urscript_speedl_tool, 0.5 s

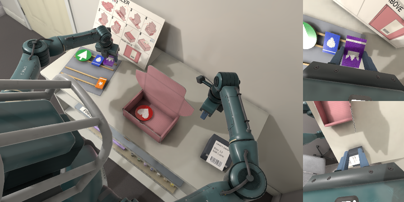R 286 731 405, -1 100 -1, 62 1 79, 28. L -143 895 815, 8 97 21, 96 -1 -28, 54. Base. Camera 968, 8 85 52, 100 -9 0

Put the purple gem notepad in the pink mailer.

speedl(in_tool([0.000, 0.000, 0.000, 0.00, 0.00, 0.00]), a=5) # right
rq_move(190) # right
speedl(in_tool([-0.113, 0.071, -0.106, -0.06, -0.02, 0.28]), a=5) # left
rq_move(143) # left
set_base([0.000, 0.000, 0.000])
